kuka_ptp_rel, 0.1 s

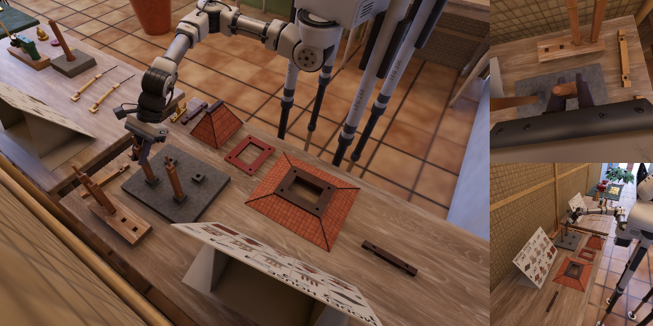R joints 73 96 -93 107 -99 51 25, 829 -131 157, 59 15 -80, 25 -97 0, 17. Torso joints 640. Base. Camera 953 447 776, -43 -45 -78, -73 68 0

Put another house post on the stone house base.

GRIP(38.2)
